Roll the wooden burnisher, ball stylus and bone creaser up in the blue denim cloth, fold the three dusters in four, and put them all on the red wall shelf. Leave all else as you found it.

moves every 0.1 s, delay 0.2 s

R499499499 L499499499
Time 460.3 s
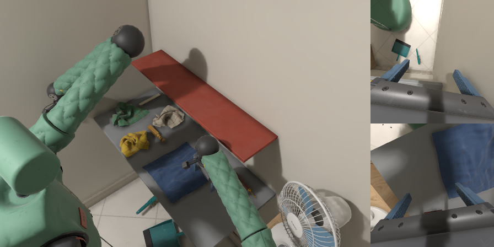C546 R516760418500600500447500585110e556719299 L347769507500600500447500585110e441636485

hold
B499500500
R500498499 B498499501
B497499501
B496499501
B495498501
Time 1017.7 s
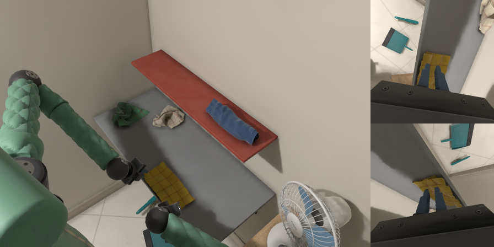C546 R485778395521577560411540479014e573723287 L449777438535581546564443552014e335678474

hold
R500498498501501501500 L501499499499499500500
R501497497501502503504 L502498498498498500504
R504495496500505507500 L504498497496495499500
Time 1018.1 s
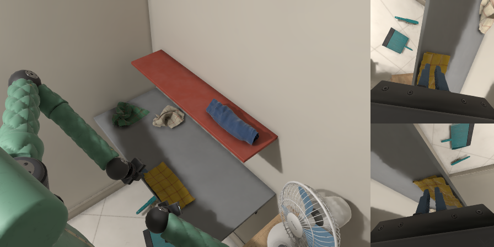C546 R485777395521577560411540479014e573723287 L449777438535581546564443552014e335678474

R507493495499508510509 L505498496493492499505e512497504
R509491495499511512500 L507498495491490499500
R509490494500512514504 L508497495490489499504
R509490494500512515500 L508498495489489500500
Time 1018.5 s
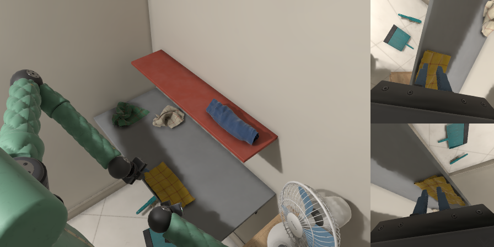C546 R486776394518579558406532485023e574724283 L451777438533584544559446560023e337678475

R509490494500512514504 L508497495490489500504
R509489494500512514500 L508497495490489499500
R509490494500512514505 L508497495490488499503
R508490494500512514500 L508498495490488499500
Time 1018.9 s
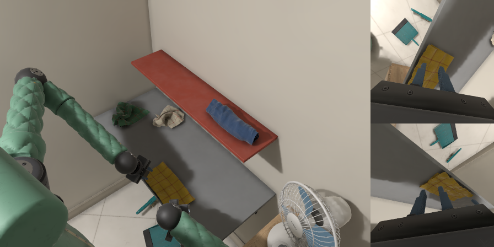C546 R490772392511583555401512502031e575726275 L454776436527589535548455576031e341677477

R508490494500512515504 L509498495491488500500
R508490494499511515500 L509499495492487500500
R509490494499512514500 L510500495493486501500
R509490495499512514500e497509484 L510501495494486501500
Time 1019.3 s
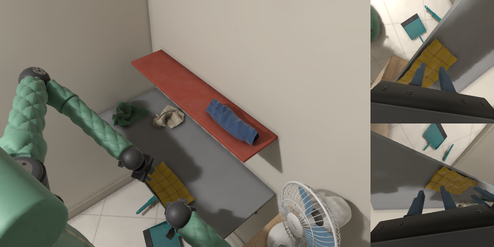C546 R494768390503585553402491520040e575729266 L458776435523594527533467588034e344677478

R508492495499512514500e496510485 L510501495494486501500e522502505
R508493496498513514500 L510501495494486501500e522501505
R508492496498513514503 L510500495494486502500
R508493496498512514500 L509501494494486502500
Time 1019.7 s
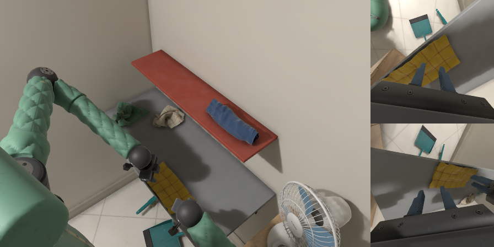C546 R498765388494585552411472537040e574732259 L462777433517596521514476596034e352678480

R509493496498512513505 L509501494494486502500
R508492496497513513500 L510501494494486501500
R508492496497513514500 L511501495494486501500
R508492496498512514500 L510501495494485501500
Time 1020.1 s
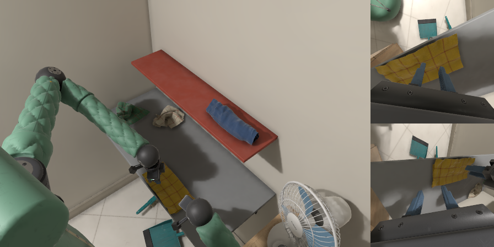C546 R502762387487585550427457553045e573734253 L466778432511598516494485599034e359679481

R508493496498512513500 L510501494494486502500
R508492496498512514500 L510501494495486502500
R508492497498513514503 L509502495495486501500e515502502
R508492497498513513500 L508504496496486501500
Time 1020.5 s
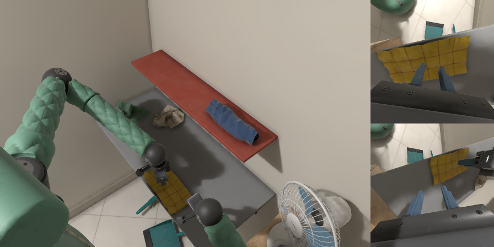C546 R505760386479584550448447567045e572736248 L471779430507599509473493596034e364681482

R508492497498512513504 L507505497497487501500
R509492496498512514500 L505507497497487502500
R509492496498512514500 L504508497498488502500
R508493497498512513500 L504509498498489502500
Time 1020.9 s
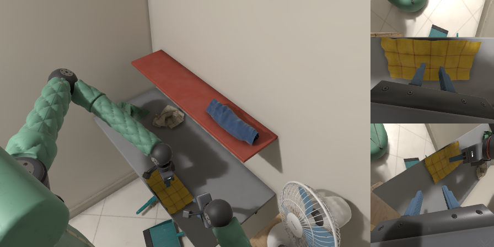C546 R509757385472581551472442576049e570738243 L475781429504600503455499589034e369683483

R507493498498510511500 L503507497499490501500
R504495498498507508500 L502504498499492501500
R502497498499504504500 L501501499
L501500499500499500500
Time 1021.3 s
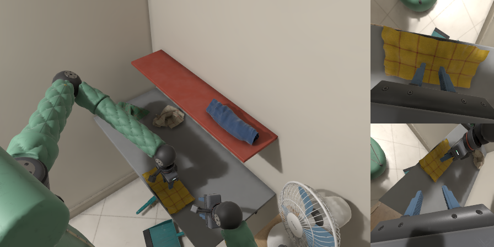C546 R512754385466577554496442581049e569740238 L477785428501600501440500580034e372685483

R500498498
hold
hold
hold
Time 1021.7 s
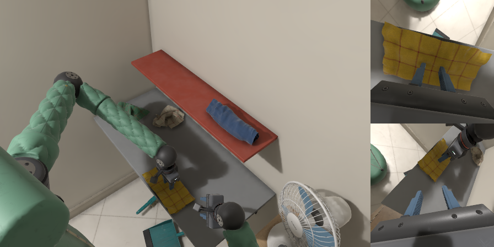C546 R513754384465576554501442582049e568741237 L477786428500600500438500578034e373686483

L499501499
L499503499
L499505499
L500505498
L500504498
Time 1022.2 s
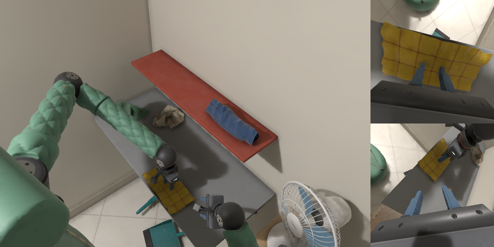C546 R513754384465576554501442582049e568740237 L477787428500600500438500578034e373686483

L500504499
L500504499
L500505499
L500504499
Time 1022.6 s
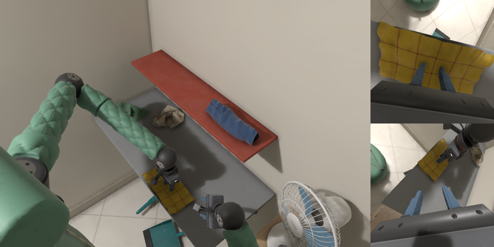C546 R513754384465576554501442582049e568740237 L477789428500600500438500578034e374688482

L500499499
hold
L500499499
hold
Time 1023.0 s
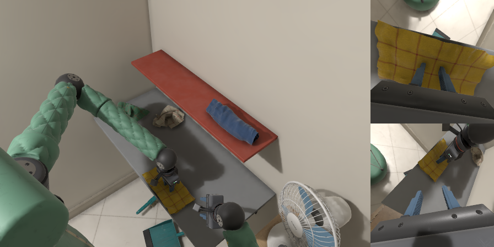C546 R513753384465576554501442582049e568740237 L477790428500600500438500578034e374688482

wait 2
L499499499
hold
L499500499
L500501499
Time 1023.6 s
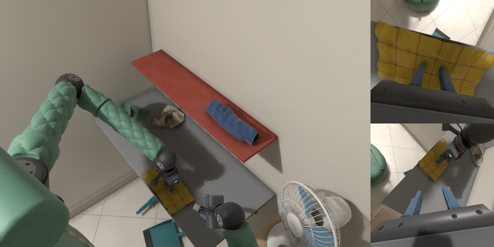C546 R513754384465576554501442582049e568740237 L477790428500600500438500578034e374688482

L500501499500500500495
hold
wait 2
L499501499500500500495
hold
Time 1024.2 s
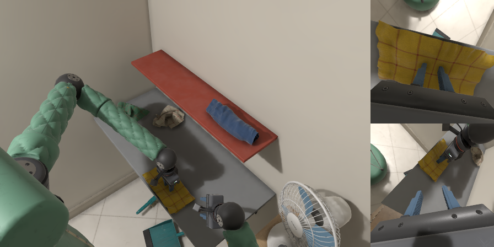C546 R513754384465576554501442582049e568740237 L477790428500600500438500578029e374688482

L499501499500500500496
hold
L500501499500500500495
hold
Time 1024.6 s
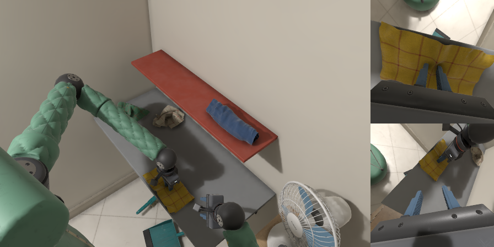C546 R513754384465576554501442582049e568740237 L477790428500600500438500578021e374688482

L500501498500500500495
hold
L499501498500500500497
hold
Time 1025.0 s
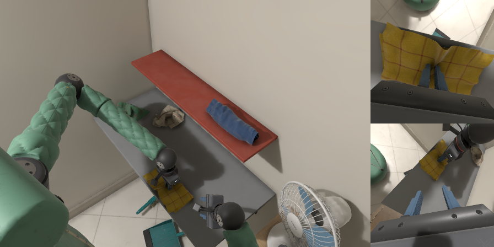C546 R513754384465576554501442582049e568740237 L477790428500600500438500578012e374688482

L499501499500500500497
hold
hold
hold
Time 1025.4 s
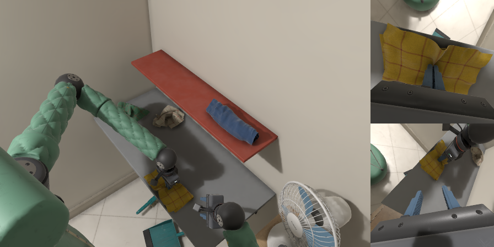C546 R513754384465576554501442582049e568740237 L477790428500600500438500578002e374688482

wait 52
L500498499
hold
hold
hold
hold
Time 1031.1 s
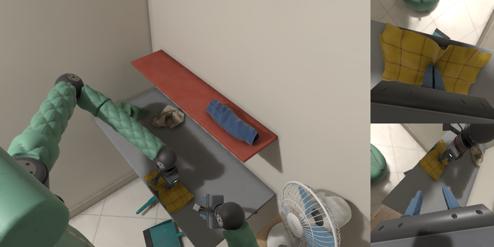C546 R513754384465576554501442582049e568741237 L477790428500600500438500578002e374688482

L499499498500500500505
L499500499
L500502499500500500506
hold
L499501499501500500506
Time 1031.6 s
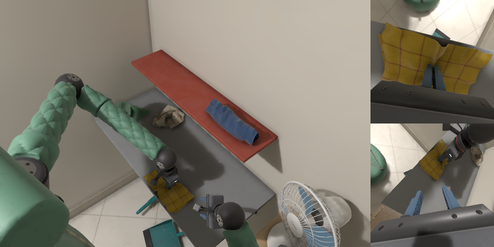C546 R513753384465576554501442582049e568740237 L477790428500600500438500578009e374688482

hold
L499501499500500500505
hold
L499501499500500500506
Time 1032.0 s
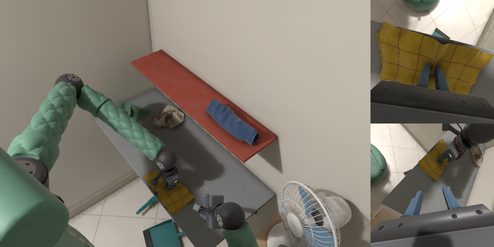C546 R513754384465576554501442582049e568740237 L477790428500600500438500578019e374688482

hold
L499501500500500500505
hold
L499501499500500500506
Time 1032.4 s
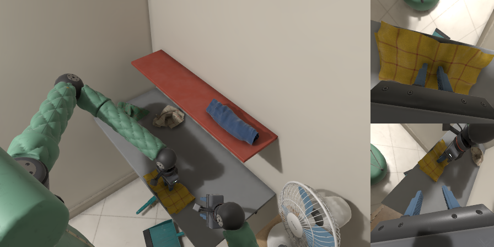C546 R513754384465576554501442582049e568740237 L477790428500600500438500578029e373688482

L499501499
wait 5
L499499499
L499496499
L501490497
L503484494
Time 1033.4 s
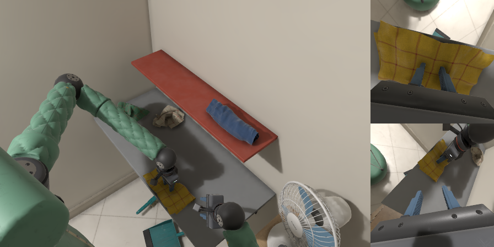C546 R513754384465576554501442582049e568740237 L477790428500600500438500578035e373688482

L507483489
L511485483
L516490478
L519494475e535505500
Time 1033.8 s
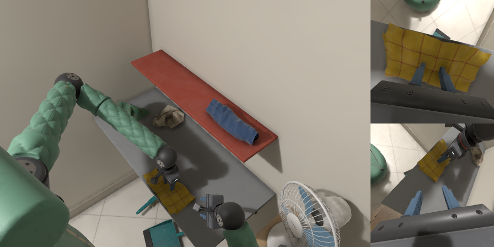C546 R513753384465576554501442582049e568740237 L478786427500600500438500578035e374687483

L519498474e537506499
L519500475
L514502480
L509501486
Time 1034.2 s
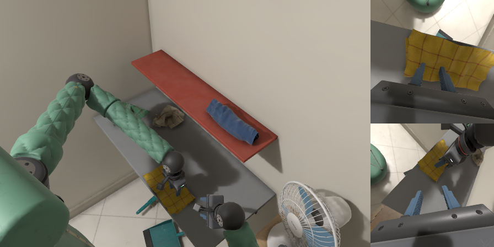C546 R513754384465576554501442582049e568740237 L486783417500600500438500578035e386689483

L504500492
L501499496
hold
hold
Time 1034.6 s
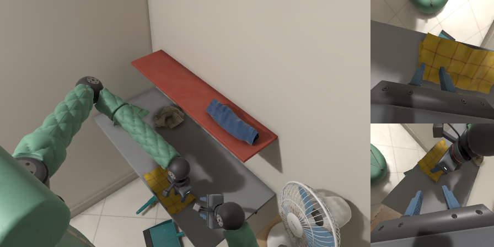C546 R513754384465576554501442582049e568740237 L490784411500600500438500578035e393692482

L501499497
L502501495501499501504
L503503491502499501500
L503506488502500502500
L502507488
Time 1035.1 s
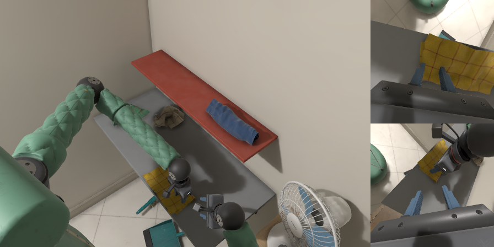C546 R513754384465576554501442582049e568740237 L491784410500600500437500578035e395692482

L502507490501500501500
L500505494
L499502496
L499500498
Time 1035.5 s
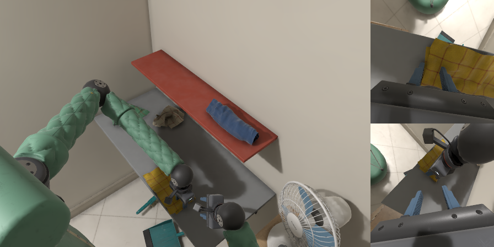C546 R513754384465576554501442582049e568740237 L492788406498600502437497578039e400695481

hold
hold
L500500499
L500501499
L500502499
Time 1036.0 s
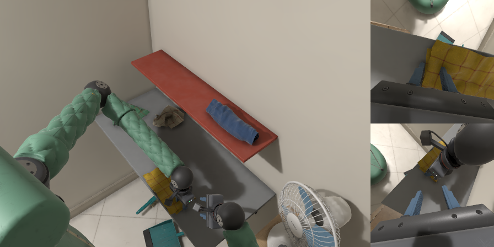C546 R513754384465576554501442582049e568740237 L492789406498600502437497578039e401696481

L499502499
L499503498e506500499
L500503498
hold
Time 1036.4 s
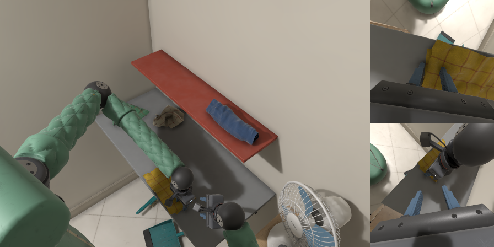C546 R513754384465576554501442582049e568740237 L492790406498600502437497578039e401696480

L500499499
hold
hold
L499499499
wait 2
